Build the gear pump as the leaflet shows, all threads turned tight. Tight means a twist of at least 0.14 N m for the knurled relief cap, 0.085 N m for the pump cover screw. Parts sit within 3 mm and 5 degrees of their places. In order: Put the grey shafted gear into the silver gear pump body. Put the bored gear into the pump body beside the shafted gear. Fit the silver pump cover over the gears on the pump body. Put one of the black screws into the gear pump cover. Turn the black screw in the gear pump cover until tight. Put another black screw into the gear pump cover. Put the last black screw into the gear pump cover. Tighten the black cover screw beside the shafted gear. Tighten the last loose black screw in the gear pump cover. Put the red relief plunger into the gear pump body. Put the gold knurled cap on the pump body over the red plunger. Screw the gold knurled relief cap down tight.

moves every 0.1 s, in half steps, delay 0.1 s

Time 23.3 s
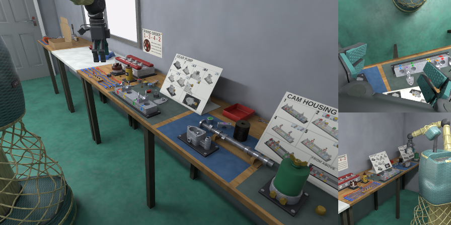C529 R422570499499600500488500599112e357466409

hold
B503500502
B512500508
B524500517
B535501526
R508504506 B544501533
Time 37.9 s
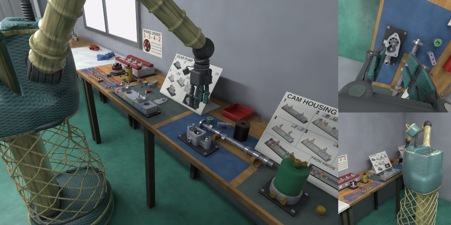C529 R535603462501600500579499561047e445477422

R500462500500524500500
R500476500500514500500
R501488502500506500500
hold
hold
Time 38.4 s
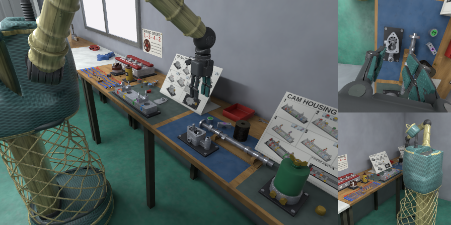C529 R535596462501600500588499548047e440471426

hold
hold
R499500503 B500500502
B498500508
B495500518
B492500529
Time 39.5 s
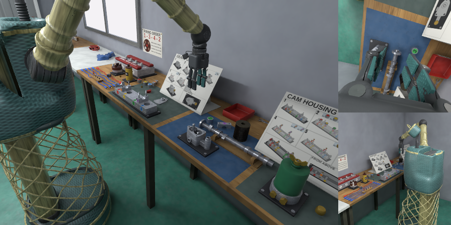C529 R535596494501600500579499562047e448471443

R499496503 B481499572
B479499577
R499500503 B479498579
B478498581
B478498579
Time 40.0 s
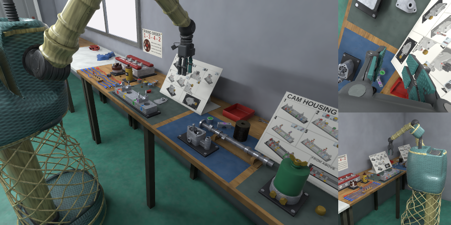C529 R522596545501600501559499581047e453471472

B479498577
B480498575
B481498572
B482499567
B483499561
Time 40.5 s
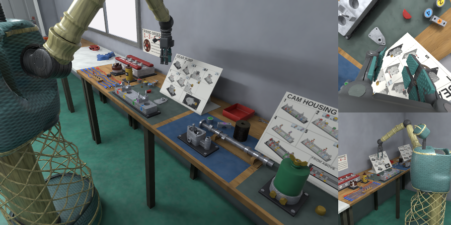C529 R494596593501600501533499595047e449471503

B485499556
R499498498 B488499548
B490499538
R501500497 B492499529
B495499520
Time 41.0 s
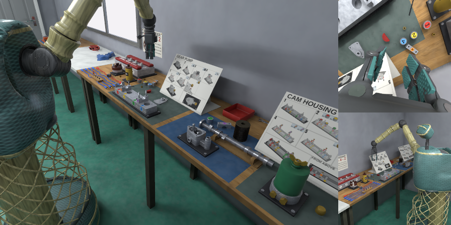C529 R469596619501600501514499599047e442471522

R501500497 B498499510
R502500499 B500499508
B500499518
R498500501 B500499533
B500499546
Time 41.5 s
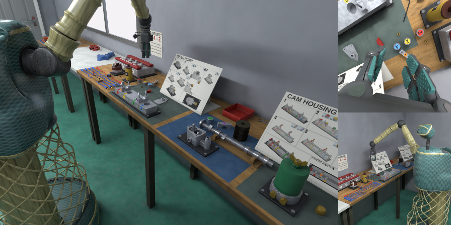C529 R462596625500600501508499600047e439471527

R493498504 B500499556
B500499565
R496498501 B500499570
B500499572
B501499570
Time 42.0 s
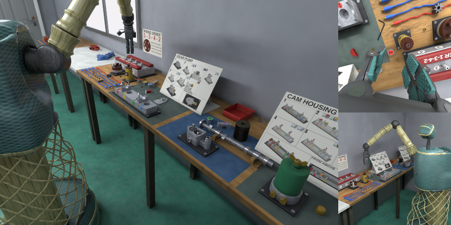C529 R426596655500600501486499599047e426471554

B501499565
B501499558
R501500497 B500499546
B501499533
R503498497 B501499517
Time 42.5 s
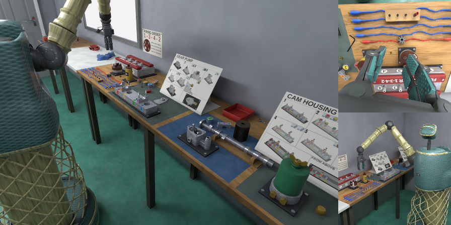C529 R382596677500600501464499593047e405471579

R505498496
hold
hold
hold
hold
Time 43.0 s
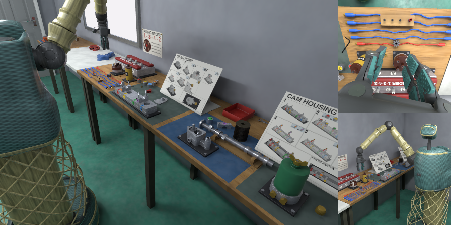C529 R377596679500600501461499592047e403471582

R498514501 B500500500
R498532501501500497500
R496564506501500496500
R492592509503502495500e471526554
R492614509502502493500e463534567
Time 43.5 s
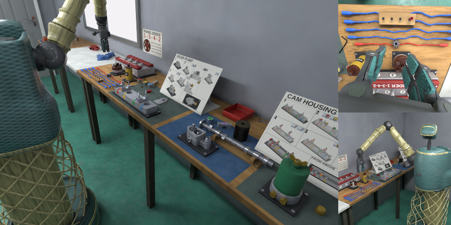C529 R377603680502600501461499592047e400473586

R492620509502502493500e453540574
R492618507504500492500e450544573
R493608504504500492500e452544566
R496590499
R497570499503500497500
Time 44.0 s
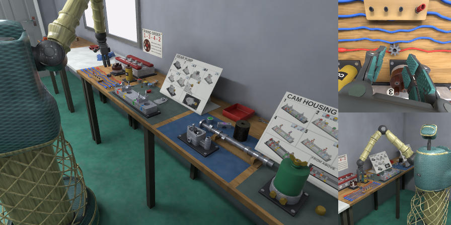C529 R375634682509600503463500593047e388484605

R500546500
R497526499
R499510498
R499502498
hold
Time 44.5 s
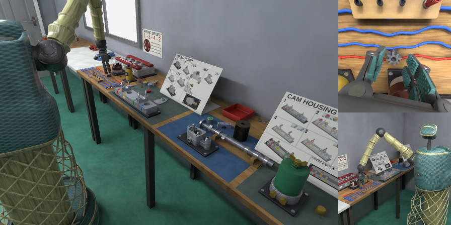C529 R375646682510599504463500593047e383489613

hold
R504504501
R509508503
R509516501
R503520501
R500518500
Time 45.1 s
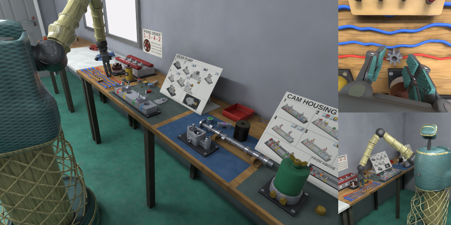C529 R377648682510599504462500593047e383491614

R498512501
R499506498
hold
hold
hold
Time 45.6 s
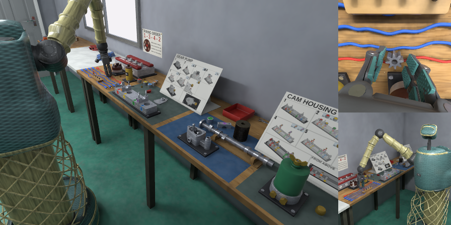C529 R377651682510599504463500593047e383493615

hold
hold
hold
R499500498
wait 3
R500498500500500500460
R500498500500500500460
R500500500500500500460
R499500498500500500490
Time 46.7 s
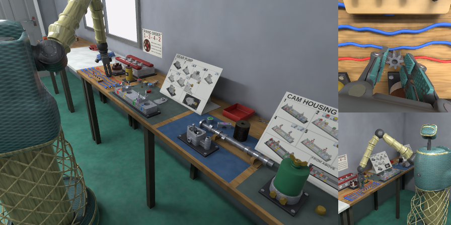C529 R377651682510599504463500593036e383493615

R499500498500500500490
R499500498500500500490
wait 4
R500488500e511496494
R500474500e514486485
R498446501e515470470
R497418499500498500500e519456454
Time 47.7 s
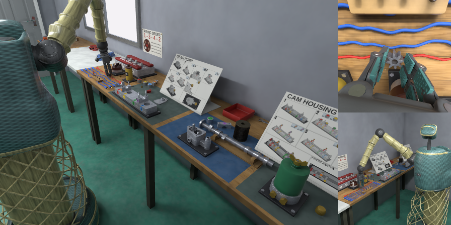C529 R377648682510599504463500593036e384492614

R497392497500494500500e524444439
R499378498500494500500e526442432
R500372500499494498500e527444428
R500372500499492498500
R500380500
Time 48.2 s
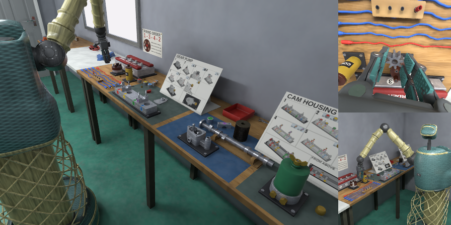C529 R377618682510599505458499591036e391477598

R500390500500494500500e519466443
R498410501e519476456
R500430500498496501500
R500454500
R498472501499498498500
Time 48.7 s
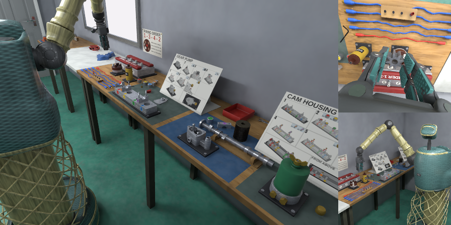C529 R377593682509599505454500589036e395469583

R498486501
hold
hold
hold
B500500498
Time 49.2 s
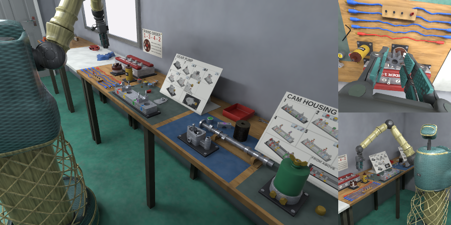C529 R377591682510599505453500588036e395467582

B500500493
B500500485
B500500477
R503500497 B500500469
B500500462
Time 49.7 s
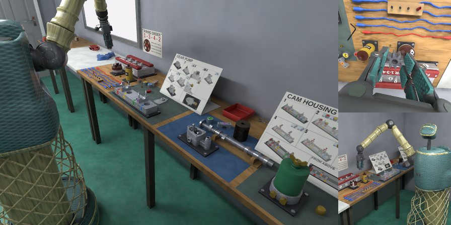C529 R387591679510599504458500591036e399467578

B500500455
R499496498 B500500448
R501496497 B500500442
B500500437
B500500432
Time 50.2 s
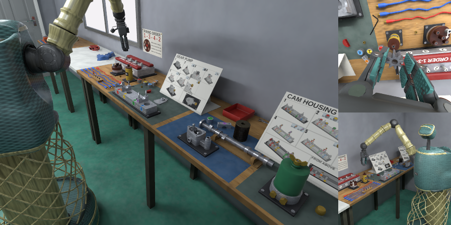C529 R424591660511599502476500597036e415467560

R499498498 B500500427
B500500424
B499500421
B499500418
B500500416
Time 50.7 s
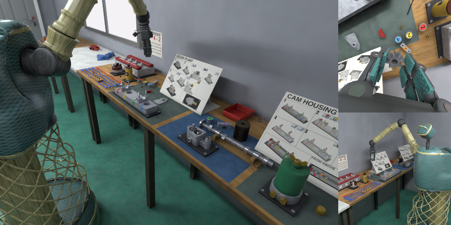C529 R470591620511599499504500600036e433467528

B500500416
B500500417
R497498499 B500500418
B500500419
B499500422
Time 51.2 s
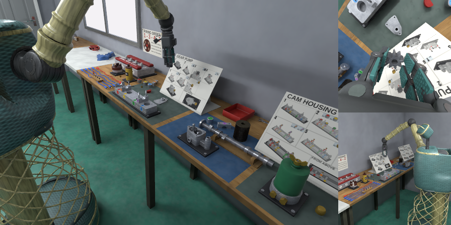C529 R506591563510599496535500594036e442467487

B499500426
B500500429
B500500433
R499498503 B500500438
R499498503 B500500444
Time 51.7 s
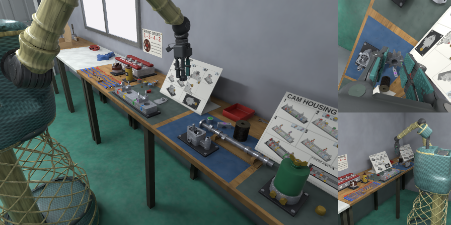C529 R520591507509599494559500581036e438467450

B500500451
R497498505 B500500458
B500500465
B500500472
R499498503 B500500479
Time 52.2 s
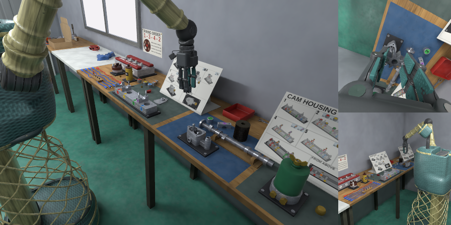C529 R522591473507599492571500570036e431467428

B500500487
R499498504
hold
hold
hold
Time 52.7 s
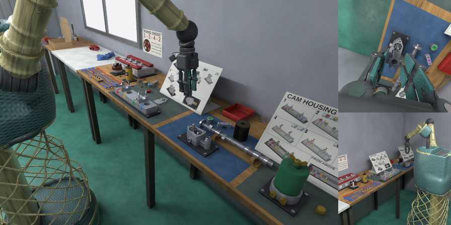C529 R522591466507599492574500568036e429467423

hold
R503510497
R511528494500502500500
R522554489
R532578481500504500500e551538507
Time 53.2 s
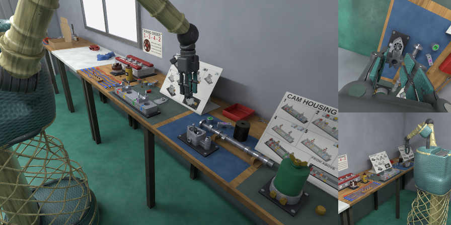C529 R523595465507599492574500567036e431468424

R538594475500506500500e563550505
R542602474502506499500e565554506
R537598477501504497500e560554510
R530588482501504497500e552550510
R521570487e541542510
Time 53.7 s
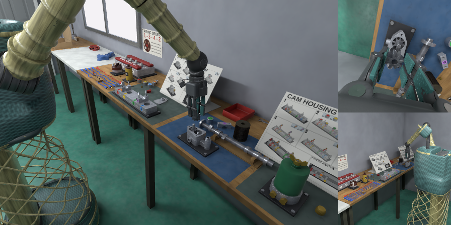C529 R534621459506599492577500564036e447482426

R512554492499502498500e530532507
R505538496499502498500e519522506
R500522500e512512504
R498508501e505504503
Re501500502
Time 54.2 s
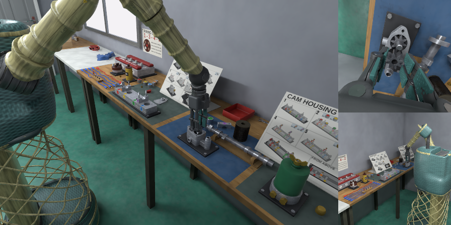C529 R536633457507599492578500563036e455490428

hold
hold
R500502500
R502506499500498500500
R500506500
R500506500
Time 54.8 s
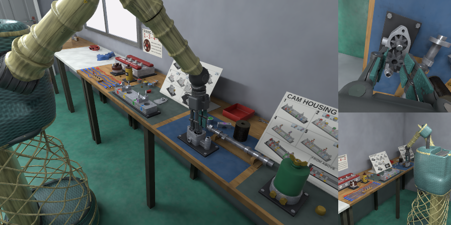C529 R537634457507599492578500563036e455490428

R498504501
R498504501
R498504501
R498504501
hold
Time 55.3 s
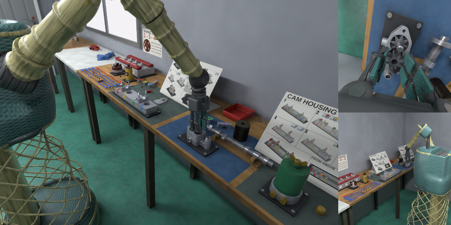C529 R537636457507599492577500563036e456491428

hold
hold
R498502501
R498508501
R498512501
R498512501
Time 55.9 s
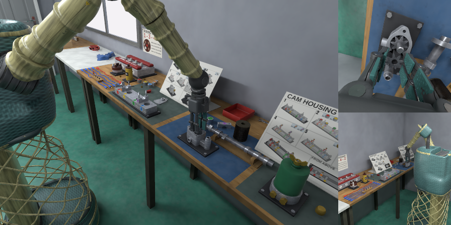C529 R537637457507599492577499563036e457492429

hold
hold
hold
hold
R498498501500500500510
R498498501500500500508
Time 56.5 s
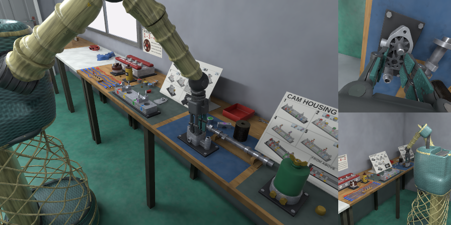C529 R537639457507599492577499563036e457493429

hold
hold
hold
hold
R500484500
R501466502
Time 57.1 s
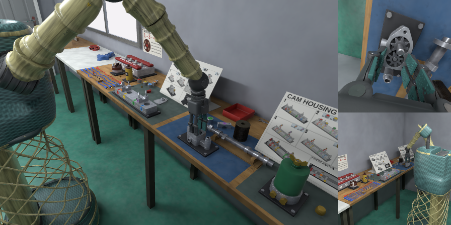C529 R536639457507599492577499563044e457493429

R499454503500502500500
R494454508e480480492
R487464530501504502500e484480509
R476476556501510502500e488480535
R464488590501516502500e490480566
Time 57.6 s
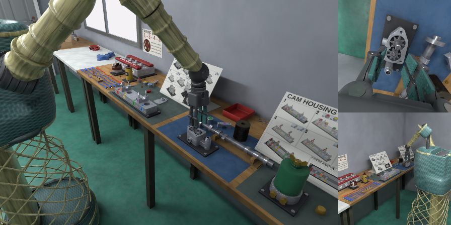C529 R535629460507600493578499562044e453488429

R453496612501520502500e490482585
R448498622503524501500e489484594
R448502622504526501500e488488592
R448506622505526503500e488494592
R448508624503526503500e486498593
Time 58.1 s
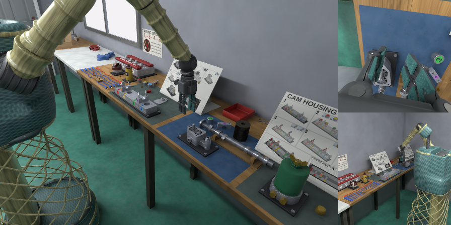C529 R524628488504600493589499545044e450483451

R449510626503524503500e486502591
R448510624504524501500e481504590
R449508622504526501500e479504589
R449508622504526501500e476508588
R450508624504524501500
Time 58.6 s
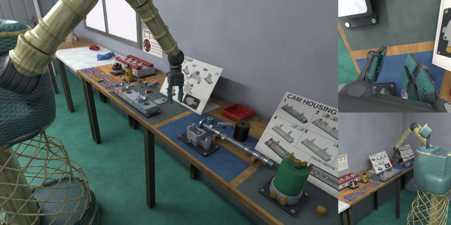C529 R510630522502600495597500523044e445483478

R449506622504524501500
R455502612504522501500
R458504598504520501500e476512561
R467510580504518501500
R473520564504514501500
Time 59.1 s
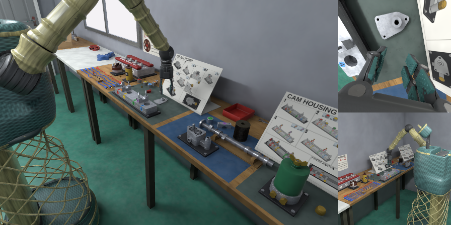C529 R498632554501600497600499501044e436486501

R480532549503512501500
R487538536502510499500
R492548521502508499500
R496552512502508499500
R497544505e516526511
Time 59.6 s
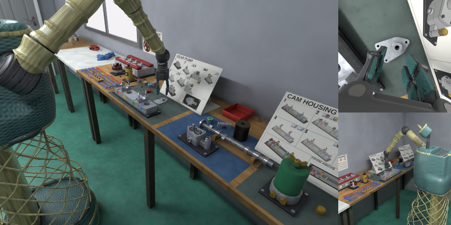C529 R493641566500600499599500490044e435493512

R500528500502502499500
R499512498
hold
hold
R500500500
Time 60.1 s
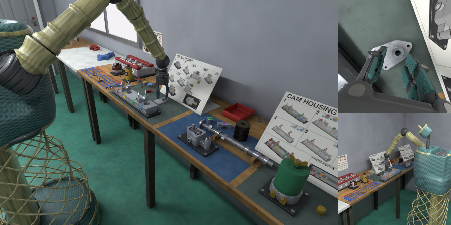C529 R492648567500600500599500487044e437497514

hold
hold
hold
R502500499
hold
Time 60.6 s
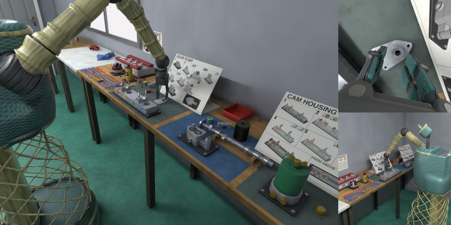C529 R493648567500600500599500487044e437497514

hold
hold
R500510500500500500497
R501520502500502500497
R503524501
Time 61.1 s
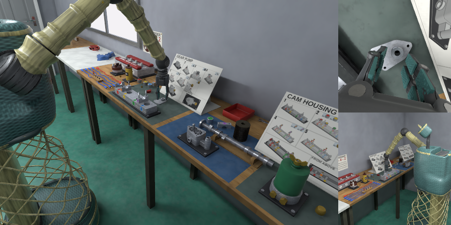C529 R493650566500600500599500487041e438498514

R500518500
R497510499
hold
hold
R500500500500500500460
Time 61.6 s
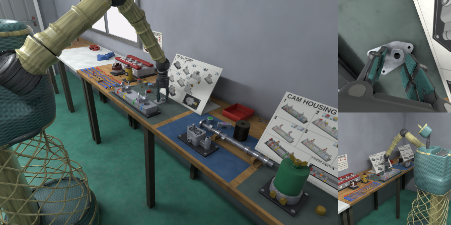C529 R493653566500600500599500486041e439501516

hold
hold
hold
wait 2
R498488501500498500500
R500474500500496500500
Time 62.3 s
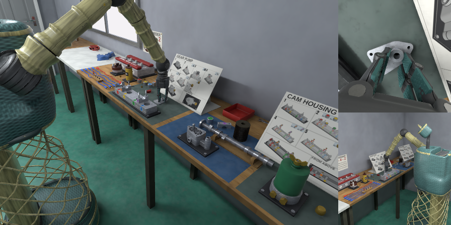C529 R493653566500600500599500486027e439501516

R499450498500490500500
R501430496500484500500
R505424490500480500500e492456456
R507434483500478500500e499462452
R511448475500478500500e503470453
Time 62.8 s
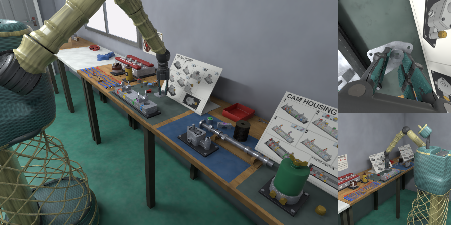C529 R494638565501600500600499500027e436492509

R514458466498478501500
R517470456498478501500
R522478446500476500500
R533486426500470500500
R539490407500464500500e540492409
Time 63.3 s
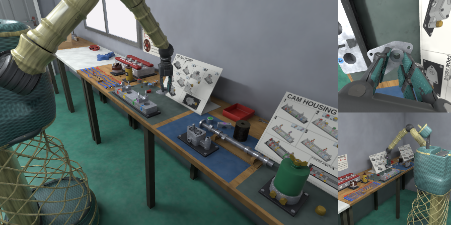C529 R499629553501600500598499522027e438485496

R544494391500458500500e546496390
R550492383500454500500e544498383
R549488381500452500500e537500381
R549486381498452501500e530504379
R549486381497452499500e525510378
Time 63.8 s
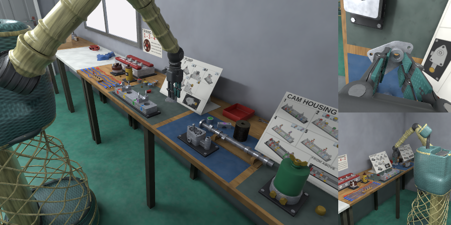C529 R511627522500600501580500560027e449484466

R549484381499452498500
R549486381500452500500
R549488381498452501500e513526380
R550490383497452499500e509530381
R550494383497454499500e505534387
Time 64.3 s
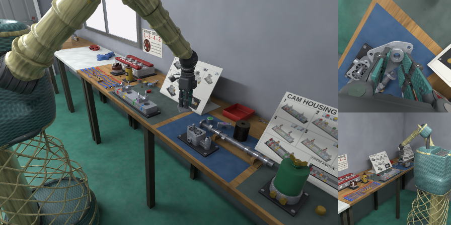C529 R525624490500600501545500589027e454488432

R545496393499460498500e502536403
R538502410499466498500e499534420
R530504431497474499500e501528445
R520508451498484501500
R511512475498492501500
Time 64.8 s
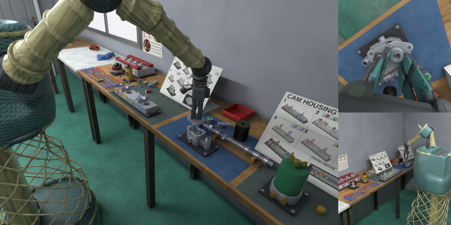C529 R535625465500600501514499599027e455498406

R504514492499496498500
R501508502
hold
hold
R498498501
hold
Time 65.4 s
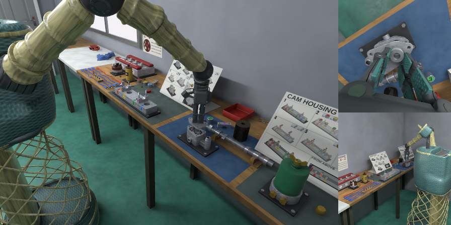C529 R536627462500600500512500599027e456500405

hold
R497498503
R497496503
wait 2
R498498501
hold
R498502501
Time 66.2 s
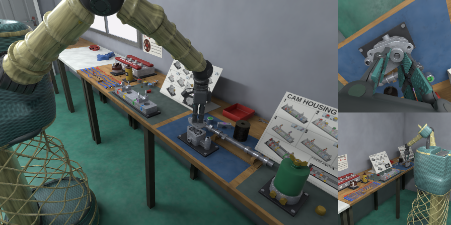C529 R536627463500600500512500599027e456500405

R496506501500498500500
R496510499
R498508501
R498506501
R498504501
